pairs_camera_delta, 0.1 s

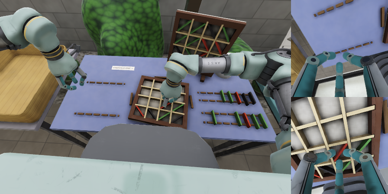R 110 19 630, -1 53 85, 55 71 -43, 23, tips 0 -19 146, 16 10 148, -17 10 147. L -299 -59 540, 0 54 84, 99 -12 7, 21, tips 0 18 147, 17 -9 147, -16 -9 147. Base. Camera 599, 0 -54 -84

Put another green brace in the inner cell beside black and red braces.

R: position x=+42 y=+4 z=-18 rotation rx=+0.0 ry=-5.1 rz=-8.0 grip=-2 thumb thumb_x=+0 thumb_y=+1 thumb_z=+1 index index_x=+0 index_y=+0 index_z=-1 middle middle_x=+1 middle_y=-1 middle_z=-1 | L: position x=+0 y=+1 z=-2 rotation rx=+0.1 ry=-0.1 rz=+0.0 grip=-1 index index_x=+0 index_y=+0 index_z=+0 middle middle_x=+0 middle_y=+0 middle_z=+0 | base forward=+0 left=+0 turn_left=+0.0
